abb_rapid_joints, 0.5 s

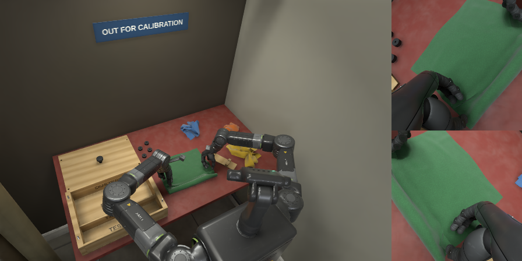R joints 87 46 -100 87 91 -64 24, 486 -219 895, -46 0 -89, 84 33 -44, 26, tips 15 27 124, 23 67 126, 6 69 125, -10 40 66, -21 39 60. L joints 90 21 -105 81 90 -61 43, 487 28 895, -46 1 -89, -83 34 44, 26, tips 15 -27 124, 24 -67 125, 6 -69 126, -10 -40 66, -21 -39 59. Torso joints 322. Base. Camera -194 369 2026, 60 -40 -69, -49 -87 9
T_ROB_R: MoveAbsJ [87.0,46.2,-99.8,87.3,91.1,-63.6,23.7], vmax, fine, tool0;
T_ROB_R: g_MoveTo 25.7;
T_ROB_R: Set_thumb [15.2,27.3,124.1];
T_ROB_R: Set_index [23.2,66.6,125.6];
T_ROB_R: Set_middle [6.0,69.3,125.3];
T_ROB_R: Set_ring [-10.2,40.0,66.0];
T_ROB_R: Set_little [-21.0,38.8,59.7];
T_ROB_L: MoveAbsJ [90.0,20.7,-104.6,80.9,90.1,-61.2,43.5], vmax, fine, tool0;
T_ROB_L: g_MoveTo 25.6;
T_ROB_L: Set_thumb [14.9,-27.2,124.2];
T_ROB_L: Set_index [23.8,-66.6,125.1];
T_ROB_L: Set_middle [6.2,-69.1,125.8];
T_ROB_L: Set_ring [-9.8,-40.2,66.2];
T_ROB_L: Set_little [-21.0,-38.9,59.4];
Set_torso [322.4];
Set_base [0.0,0.0,0.0];

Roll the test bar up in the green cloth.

T_ROB_R: MoveAbsJ [88.9,50.8,-99.9,96.4,84.4,-60.4,29.7], vmax, fine, tool0;
T_ROB_R: g_MoveTo 24.4;
T_ROB_R: Set_thumb [15.2,27.0,124.3];
T_ROB_R: Set_index [23.1,66.6,125.6];
T_ROB_R: Set_middle [6.0,66.7,125.3];
T_ROB_R: Set_ring [-10.3,39.8,65.9];
T_ROB_R: Set_little [-20.7,38.7,59.7];
T_ROB_L: MoveAbsJ [94.0,23.2,-107.1,90.0,83.1,-57.9,51.5], vmax, fine, tool0;
T_ROB_L: g_MoveTo 24.4;
T_ROB_L: Set_thumb [14.7,-26.8,124.4];
T_ROB_L: Set_index [23.7,-66.5,125.1];
T_ROB_L: Set_middle [6.5,-67.3,125.3];
T_ROB_L: Set_ring [-9.9,-40.4,65.4];
T_ROB_L: Set_little [-20.8,-39.0,59.6];
Set_base [-0.1,0.0,0.0];
